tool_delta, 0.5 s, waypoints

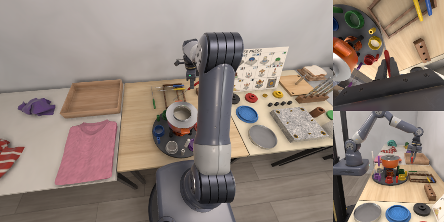R 153 559 583, 17 98 -13, 20 9 98, 12. Base. Head -7 54. Camera 764, 0 81 58, 100 0 0

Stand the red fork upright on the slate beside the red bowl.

R432412469502432524488 B500500500
